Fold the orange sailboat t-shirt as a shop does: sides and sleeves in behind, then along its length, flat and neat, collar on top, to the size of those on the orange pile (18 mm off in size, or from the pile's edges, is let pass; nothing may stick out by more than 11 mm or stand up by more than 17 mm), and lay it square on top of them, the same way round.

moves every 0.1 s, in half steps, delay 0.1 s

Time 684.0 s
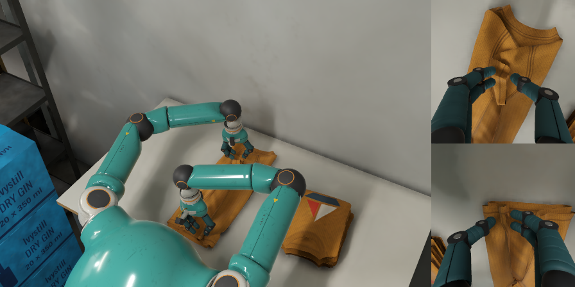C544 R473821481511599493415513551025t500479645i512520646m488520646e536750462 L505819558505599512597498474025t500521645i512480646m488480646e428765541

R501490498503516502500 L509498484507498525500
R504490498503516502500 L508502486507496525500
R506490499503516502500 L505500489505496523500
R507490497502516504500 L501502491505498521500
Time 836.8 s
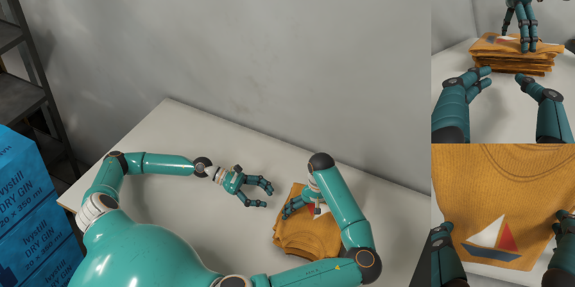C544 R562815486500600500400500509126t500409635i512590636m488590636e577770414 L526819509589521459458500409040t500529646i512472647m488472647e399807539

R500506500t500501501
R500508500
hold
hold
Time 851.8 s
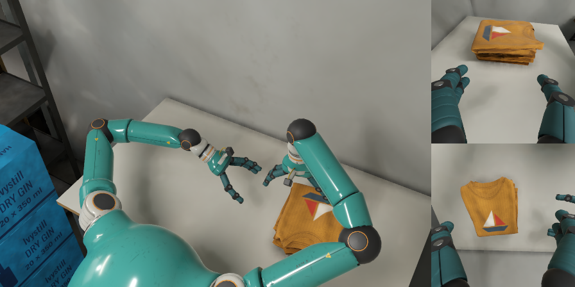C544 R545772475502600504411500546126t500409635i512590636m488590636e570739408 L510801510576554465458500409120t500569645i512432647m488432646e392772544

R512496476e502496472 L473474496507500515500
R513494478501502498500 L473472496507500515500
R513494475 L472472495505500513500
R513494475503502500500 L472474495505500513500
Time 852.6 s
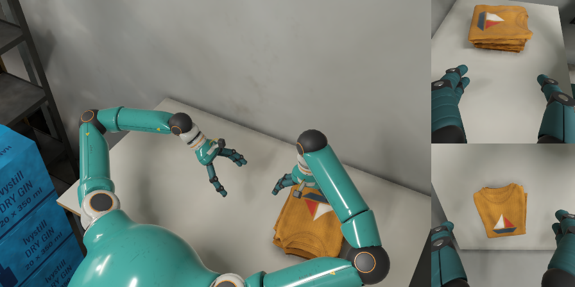C544 R551770464503600506412500548126t500409635i512590636m488590636e572740395 L497790507563573471458500409120t500569645i512432647m488432646e388759541

R512494476 L474478492505500513500
R511496478501502498500 L477480491506500512500
R510498483 L480482493505500511500e496478495
R506498487 L482486494504500508500
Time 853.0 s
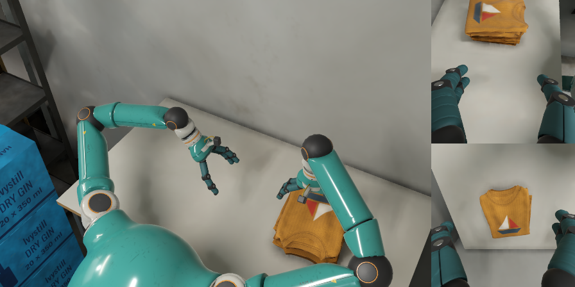C544 R554769459505600507413500549126t500409635i512590636m488590636e572741390 L491785506555579474458500409120t500569645i512432647m488432646e388754540

R505498489 L486490495503500507500
R505498493 L492494497
L497496498500502503500
R501500498
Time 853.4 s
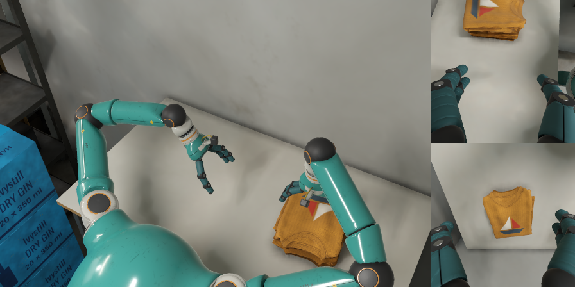C544 R555768457505600507413500550126t500409635i512590636m488590636e572741389 L488783505552582476458500409120t500569645i512432647m488432646e388753540

L500500500500500500500
hold
hold
hold
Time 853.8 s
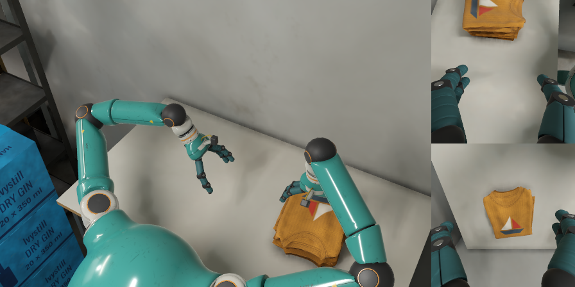C544 R555768457505600507413500550126t500409635i512590636m488590636e572741388 L488783505552582476457500410120t500569645i512432647m488432646e388753540

hold
hold
hold
hold
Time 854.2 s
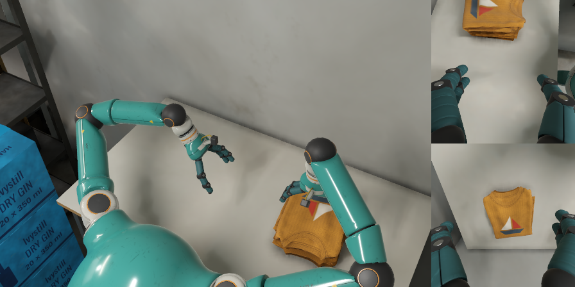C544 R555768457505600507413500550126t500409635i512590636m488590636e572741388 L488783505552582476457500410120t500569645i512432647m488432646e388753540

done
